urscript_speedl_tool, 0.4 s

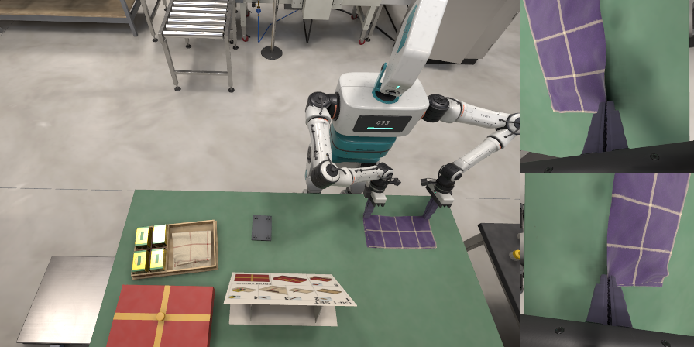R 525 1191 530, 0 94 -33, -1 -33 -94, 2. L 808 1189 527, 0 94 -34, 1 34 94, 2. Base. Camera 2017, 2 84 53, 100 -2 0

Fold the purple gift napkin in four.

speedl(in_tool([0.002, -0.036, 0.007, 0.00, 0.00, 0.00]), a=5) # right
rq_move(255) # right
speedl(in_tool([0.001, 0.034, 0.006, 0.00, 0.00, 0.00]), a=5) # left
rq_move(255) # left
set_base([0.000, 0.000, 0.000])
